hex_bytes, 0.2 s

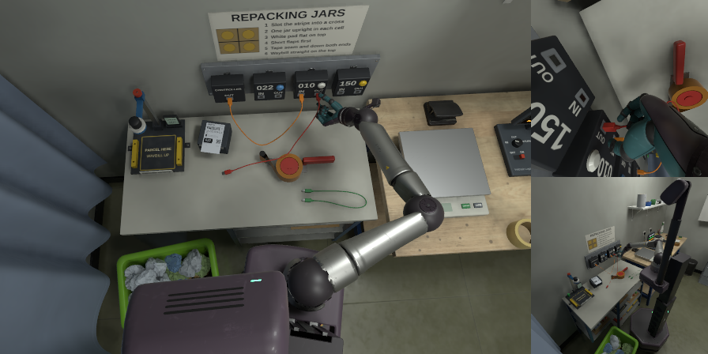R 202 1125 677, -62 12 78, 1 99 -14, 20, tips 15 23 124, 15 72 125, 6 43 74, -10 40 66, -22 39 58. Base. Camera 1353, 0 95 32, 100 0 0

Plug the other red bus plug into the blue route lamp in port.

85282A78D8127E47EECD38008008007FE7E480C8017FC80F8008008008097FE8137FC7FF7FE
